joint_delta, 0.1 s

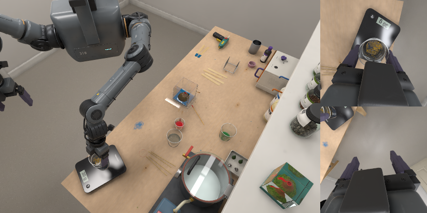R joints -18 143 36 105 -80 50 136, 430 -317 377, 0 0 -100, 0 -100 0, 94. L joints 104 -5 -114 56 -60 23 102, 622 -71 136, 15 -22 -96, -82 -57 0, 78. Torso joints 481. Base. Camera 998 121 1032, -54 14 -83, 24 97 1

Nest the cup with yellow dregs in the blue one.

L496500499500502497500499 B500500500
